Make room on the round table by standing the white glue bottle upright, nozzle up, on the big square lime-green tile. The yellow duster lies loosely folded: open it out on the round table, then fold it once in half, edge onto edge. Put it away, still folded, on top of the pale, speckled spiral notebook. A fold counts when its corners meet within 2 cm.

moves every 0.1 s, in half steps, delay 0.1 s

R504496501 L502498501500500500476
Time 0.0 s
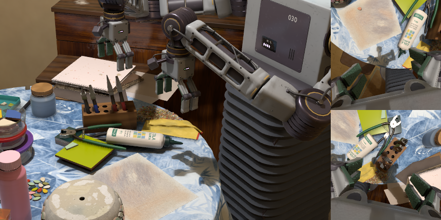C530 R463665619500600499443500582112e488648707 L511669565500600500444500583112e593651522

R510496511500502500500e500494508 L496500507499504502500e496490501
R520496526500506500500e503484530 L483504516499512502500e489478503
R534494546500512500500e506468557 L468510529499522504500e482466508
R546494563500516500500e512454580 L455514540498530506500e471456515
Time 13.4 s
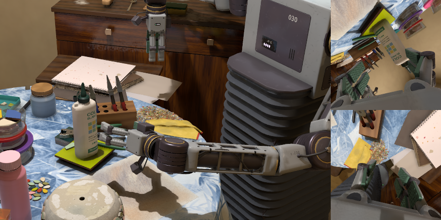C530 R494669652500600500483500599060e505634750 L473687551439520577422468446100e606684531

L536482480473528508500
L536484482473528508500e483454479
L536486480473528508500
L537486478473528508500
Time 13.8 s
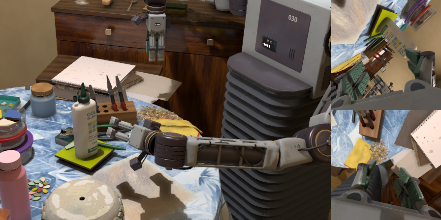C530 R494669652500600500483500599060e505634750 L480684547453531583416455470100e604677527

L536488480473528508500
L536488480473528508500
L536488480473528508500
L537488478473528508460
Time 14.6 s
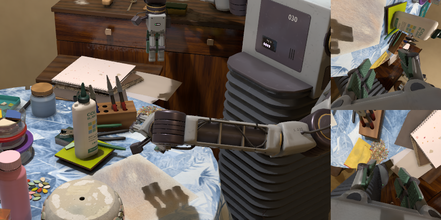C530 R494669652500600500483500599060e505634750 L494681538481559578420444523061e601664521

L552492468473528508500
L552492468473528508500
L554496468473528508500
R504498499500500500462 L552496468474528506500e520476480
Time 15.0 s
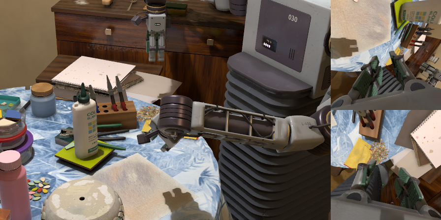C530 R494669652500600500483500599060e505634750 L504679532492573568431446549030e605660517

R513506489500504500500 L552496466474528506500e527464474
R523514475500508500500 L552496466473528508500e532464473
R535522460500512500500 L552496468473528508500e536462474
R544530449500516500500 L552498466473528508500e535466476
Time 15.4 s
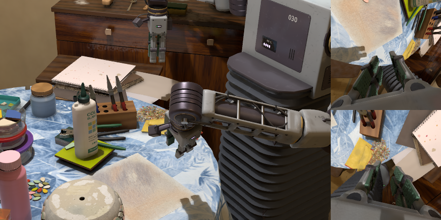C530 R496671650500600500486500599028e503635748 L515679525500584554446455571030e612654511

R549534447500518500500 L552498466473528508500e538472479
R547536446500518500500 L550498467475528508500
R544540449499518502500 L552498468473528508500
R541544455499516502500 L552498468474528506500
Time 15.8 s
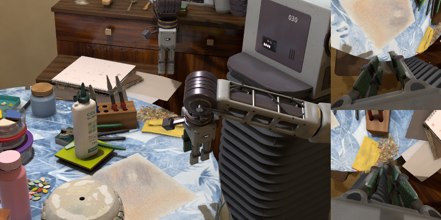C530 R505678639500600501498499600022e497639737 L525680518504593536464467587030e621648506

R535548461498512499500 L550496467474528506500
R527550468498510499500 L550496467473528508500
R522554473498510499500 L550496467473526508500
R519552474498510499500 L549498469476526506500
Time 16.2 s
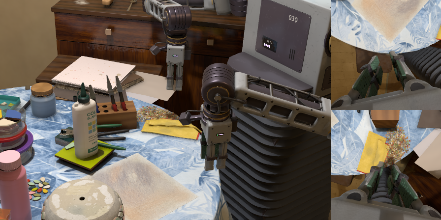C530 R511688631500600501507499600022e493645728 L534680512504598519482482597030e631646503

R515546481500508500500 L542496474478522505500
R512532487 L532498481484518504500
R508516494 L517498492491510502500
R502504499
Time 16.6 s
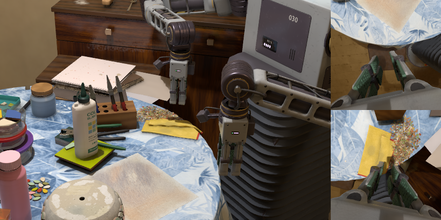C530 R515699626500600501514499599022e492651723 L544680505501600501501499600030e642645502

hold
R499498502500502500500
L502496501
L502496501
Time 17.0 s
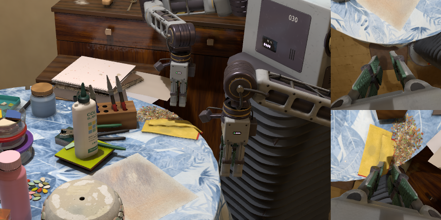C530 R515700625500600500514500599022e492651722 L544680505501600500502500600030e642645502

hold
hold
L499496504
R501498504
hold
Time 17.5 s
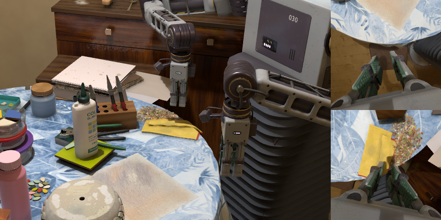C530 R515700625500600501514499599022e492651722 L544680505501600500502500600030e642645502

L501498502
hold
hold
R500510500
R500526500
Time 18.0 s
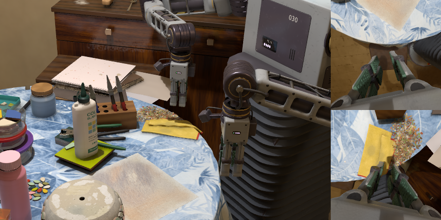C530 R515700626500600501514499599022e492651723 L544680505501600500502500600030e642645502

R501544502e503512503
R501552502e503512503
R499550502
R502542501
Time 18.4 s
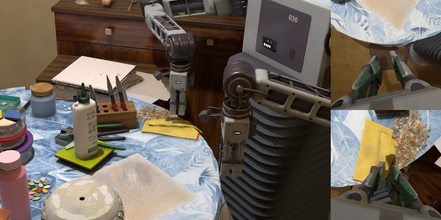C530 R515710626500600501514499599022e493653723 L544680505501600500502500600030e642645502

R502532501
R500520500
R501510502
R501502502
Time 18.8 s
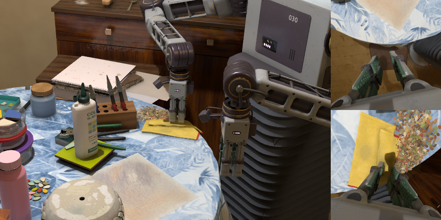C530 R515716625500600501514499599022e494656723 L544680505501600500502500600030e642645502

hold
hold
hold
R501502502
R501504502
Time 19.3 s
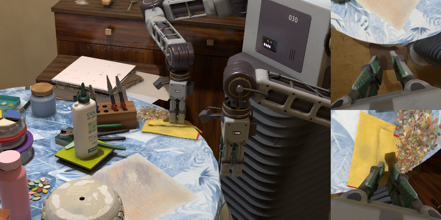C530 R515716625500600501514499599022e494656723 L544680505501600500502500600030e642645502

R502506501
R500504500
R502504501
R501504502498500499490
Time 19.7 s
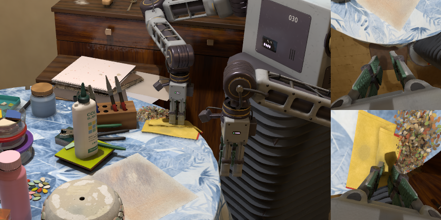C530 R515718625500600501514499599022e494656723 L544680505501600500502500600030e642645502

R501504502498500499490
R499504502500500500490
R501504502500500500494
R501504502500500500495
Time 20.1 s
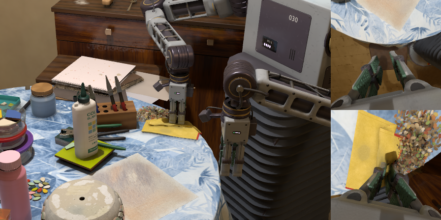C530 R515719625500600500514500599009e494657724 L544680505501600500502500600030e642645502

hold
hold
hold
hold
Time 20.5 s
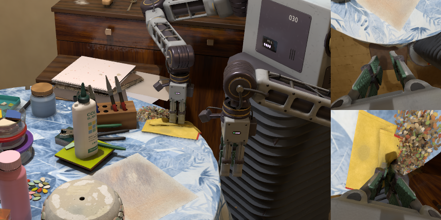C530 R515719626500600500514500599007e494657724 L544680505501600500502500600030e642645502

hold
hold
hold
hold
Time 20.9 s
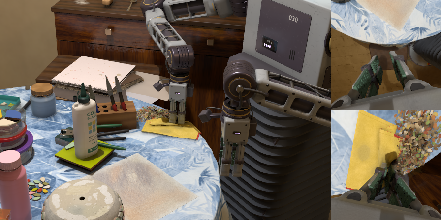C530 R515719626500600500514500599007e494657724 L544680505501600500502500600030e642645502

hold
hold
hold
hold
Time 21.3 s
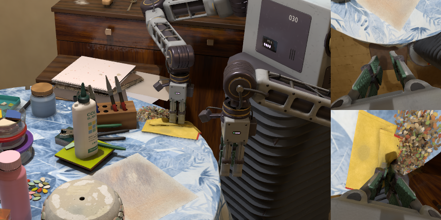C530 R515719626500600500514500599007e494657724 L544680505501600500502500600030e642645502

hold
hold
hold
hold
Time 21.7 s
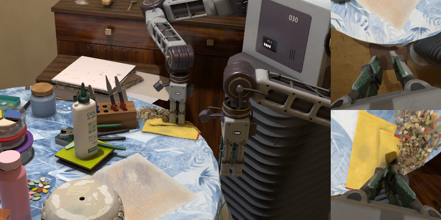C530 R515719625500600500514500599007e494657724 L544680505501600500502500600030e642645502

hold
hold
hold
hold
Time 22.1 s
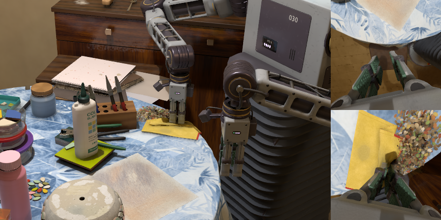C530 R515719625500600500514500599007e494657724 L544680505501600500502500600030e642645502

hold
hold
hold
hold
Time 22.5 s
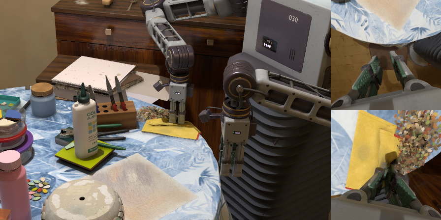C530 R515719625500600500514500599007e494657724 L544680505501600500502500600030e642645502

hold
R502506501
hold
R501504502
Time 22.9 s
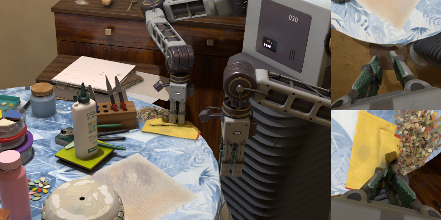C530 R515719625500600500514500599007e494657724 L544680505501600500502500600030e642645502

hold
hold
hold
hold
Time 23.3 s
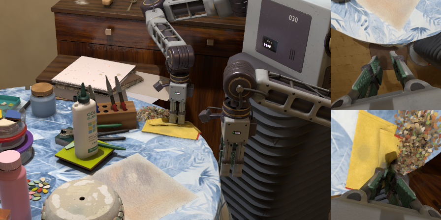C530 R515719625500600500514500599007e494657724 L544680505501600500502500600030e642645502

hold
hold
hold
hold
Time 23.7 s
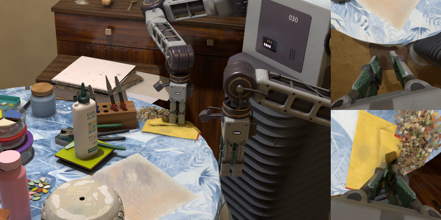C530 R515719625500600500514500599007e494657724 L544680505501600500502500600030e642645502

hold
hold
hold
hold
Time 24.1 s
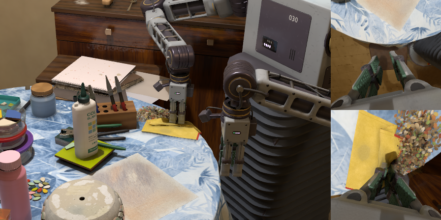C530 R515719625500600500514500599007e494657724 L544680505501600500502500600030e642645502

hold
hold
hold
hold
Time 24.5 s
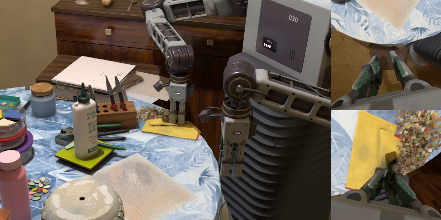C530 R515719625500600500514500599007e494657724 L544680505501600500502500600030e642645502

hold
hold
hold
hold
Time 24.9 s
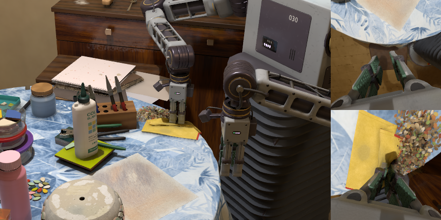C530 R515719625500600500514500599007e494657724 L544680505501600500502500600030e642645502

hold
R500488494
R498478485
R496462476
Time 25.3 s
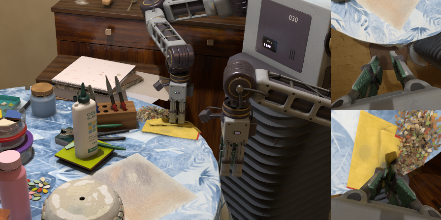C530 R515717624500600500514500599007e494657723 L544680505501600500502500600030e642645502

R499450473
R499450473
R499464479
R499478489
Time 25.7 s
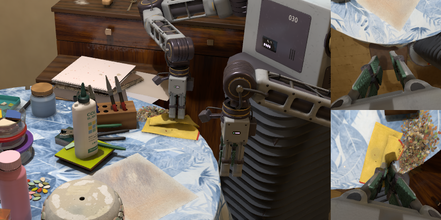C530 R514709619500600500514500599007e492656718 L544680505501600500502500600030e642645502

hold
hold
hold
hold
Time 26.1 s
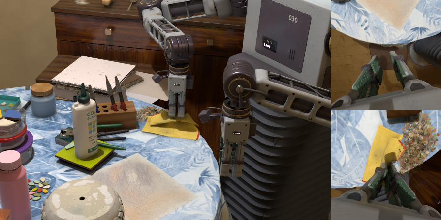C530 R514707618500600500514500599007e491655716 L544680505501600500502500600030e642645502

hold
hold
hold
hold
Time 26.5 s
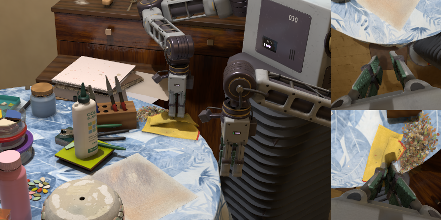C530 R514707618500600500514500599007e491655716 L544680505501600500502500600030e642645502

hold
hold
hold
hold
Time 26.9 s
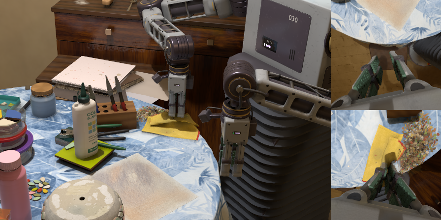C530 R514707618500600500514500599007e491655716 L544680505501600500502500600030e642645502

hold
hold
hold
hold
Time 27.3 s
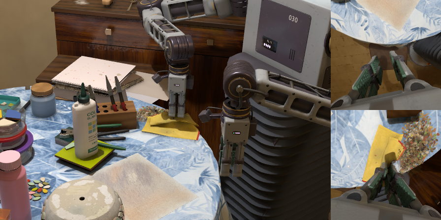C530 R514707618500600500514500599007e491655716 L544680505501600500502500600030e642645502

hold
hold
hold
hold
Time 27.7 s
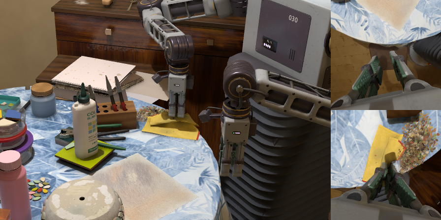C530 R514707618500600500514500599007e491655716 L544680505501600500502500600030e642645502

hold
hold
hold
hold
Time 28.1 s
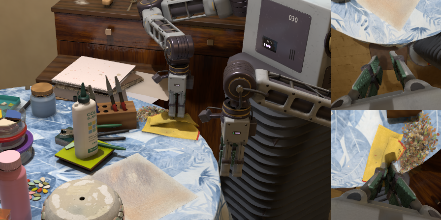C530 R514707618500600500514500599007e491655716 L544680505501600500502500600030e642645502

hold
hold
hold
hold
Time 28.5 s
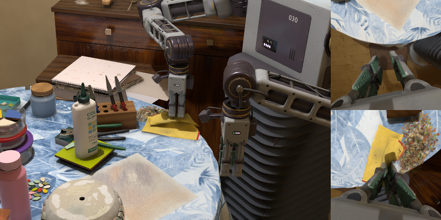C530 R514707618500600500514500599007e491655716 L544680505501600500502500600030e642645502

hold
hold
hold
hold
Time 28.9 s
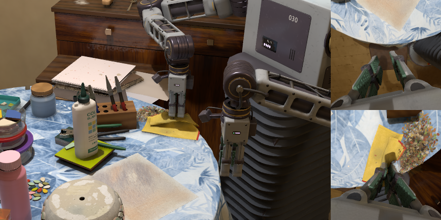C530 R514707618500600500514500599007e491655716 L544680505501600500502500600030e642645502

hold
hold
hold
hold
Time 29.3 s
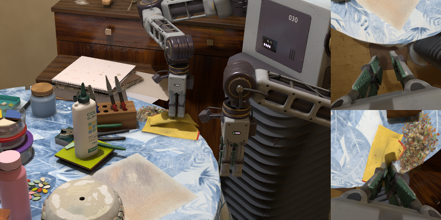C530 R514707618500600500514500599007e491655716 L544680505501600500502500600030e642645502

hold
R500492485
R498486467
R499482448
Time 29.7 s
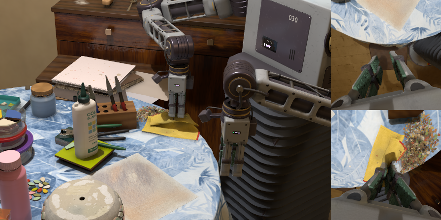C530 R514707616500600500514500599007e491655715 L544680505501600500502500600030e642645502

R500482436
R502488428499494502500e491500421
R503494426499488502500
R504502429499488502500
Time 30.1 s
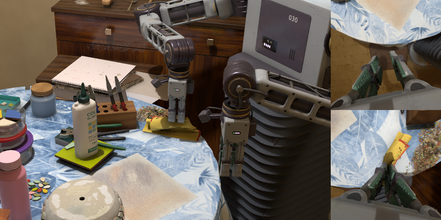C530 R513704602500600500512500599007e489656701 L544680505501600500502500600030e642645502

R505508431500488500500
R507514432498490499500
R507516434498494501500
R504518437
